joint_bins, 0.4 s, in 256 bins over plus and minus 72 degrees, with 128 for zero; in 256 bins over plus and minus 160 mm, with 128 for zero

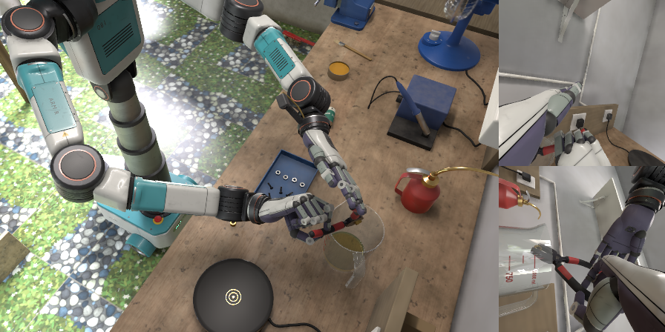R joints 70 39 -89 70 -65 -47 96, 782 -244 196, 93 -36 -11, 32 60 73, 0, tips 20 37 104, 19 59 105, 7 33 70, -8 29 64, -17 31 56. L joints 84 -4 -76 37 123 -22 3, 723 -227 267, -1 -86 -51, -92 21 -34, 26, tips 55 -104 74, 26 -140 93, 4 -150 97, -17 -141 93, -40 -120 81. Torso joints 460. Camera 805 -610 905, -27 51 -82, 88 48 1

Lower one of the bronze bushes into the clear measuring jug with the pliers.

139 128 117 121 118 151 134 1 128 128 128 128 128 128 128 128 128 128 128 128 128 128 128 121 129 137 126 133 137 132 71 128 128 128 128 128 128 128 128 128 128 129 129 128 128 128 128
